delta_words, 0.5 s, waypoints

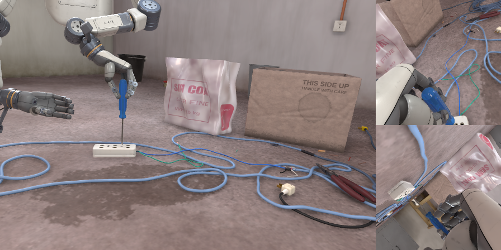R -380 207 788, 83 -3 -56, 54 28 79, 50, tips 15 14 124, 21 79 125, 4 79 125, -12 80 122, -27 82 109. L -188 136 794, 20 95 -24, -90 8 -44, 11, tips 14 -34 123, 20 -59 126, 5 -62 124, -13 -52 122, -28 -55 109. Camera 329, 2 26 96, 100 -7 0

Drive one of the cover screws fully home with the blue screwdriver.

R right 0 close 1t500500500i500500500m500500500r500500500 L right 1 near 2 tipaway 0 close 11t503471487i500516494m500517492r500500500l500499500
